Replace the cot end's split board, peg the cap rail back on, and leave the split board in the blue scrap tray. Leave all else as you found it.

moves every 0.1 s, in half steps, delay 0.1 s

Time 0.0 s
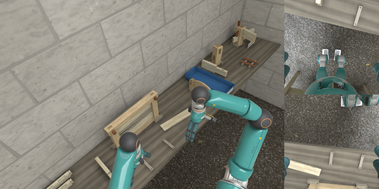C546 R535712385499600500438499421126t500425646i512574647m488574647e599692375 L464716340500600500562500578126t500575645i512426647m488426647e448693276

hold
R500496500 L500496500
R502488499e502488496 L502488499e503488498
R502476499e504476495 L502474499e505474497
R502464499e502464496 L502464499e507462496
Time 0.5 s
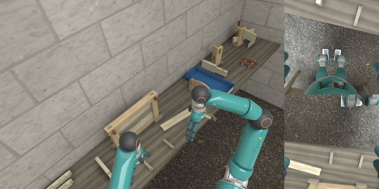C546 R535710385499600500438499421126t500425646i512574647m488574647e599689374 L464712339500600500562500578126t500575645i512426647m488426647e449690276

R502456499501500502500e501458495 L502456499501500502500e510458497
R501448497e498454492 L502446499e513454499
R501448497e498454492 L502448499e513454499
R500452500e499454494 L500452500e512454497
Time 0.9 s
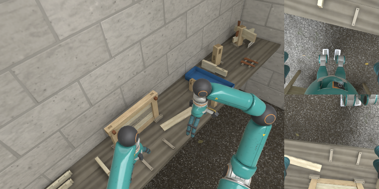C546 R535699385498600500438499421126t500425646i512574647m488574647e599679373 L464702339499600501562500578126t500575645i512426647m488426647e452681275

R500456500e501454495 L500456500e510456497
R502456499e501454495 L502454499e510456497
R502454499e503454493 L502454499e510456497
R502454499501500502500e503452493 L502454499501500502500e510454497
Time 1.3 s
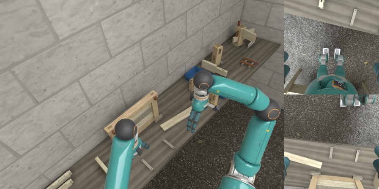C546 R536689385498600500438499421126t500425646i512574647m488574647e599669371 L464691339499600501562500578126t500575645i512426647m488426647e455671275

R502456499e505452492 L502454499e510454497
R502456499e505452492 L502454499e511456496
R502456499e504450491 L502456499e511456496
R502458499e507450491 L501458497e510458497
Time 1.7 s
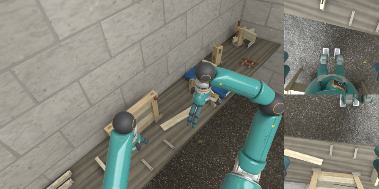C546 R536679384498600501438499421126t500425646i512574647m488574647e600659370 L465681339498600501562500578126t500575645i512426647m488426647e457661274

R502458499e507450491 L499456498e511456496
R500458500501500502500e507448491 L500456500e514456496
R500456500e505448492 L501458502e519458496
R498458501500500500500e501450495 L498460501e523458496
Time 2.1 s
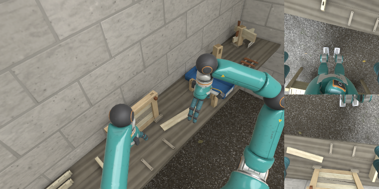C546 R536669384497600501438499421126t500425646i512574647m488574647e601647368 L465672338498600501562500578126t500575645i512426647m488426647e461651273

R497468502499500498500e498454497 L497468502e527460495
R493480504499500498500e498462497 L495482503e528468497
R492492507499500498500e494478501 L492496507499500498500e518484503
R491502508499500498500e491496508 L491508508498500497500
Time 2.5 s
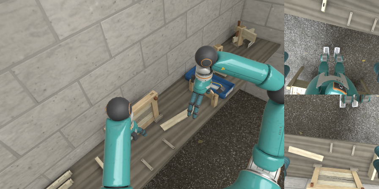C546 R535664385498600500438499421126t500425646i512574647m488574647e600639367 L464667339499600501562500578126t500575645i512426647m488426647e466645273

R494506506
hold
hold
hold
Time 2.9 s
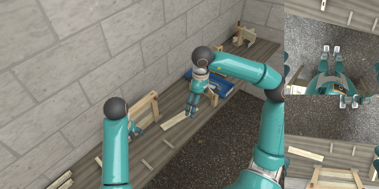C546 R534665386499600500438500421126t500425646i512574647m488574647e599640368 L463668340500600500562500578126t500575645i512426647m488426647e466646274

B501499500
B505496498
B511490494
B519484490
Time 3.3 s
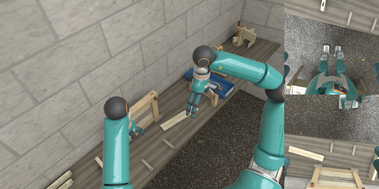C546 R535665387499600500438500422126t500425646i512574647m488574647e600640371 L463668342500600500563500578126t500575645i512426647m488426647e465645277

B526478487
B532473484
B536468482
B539466481
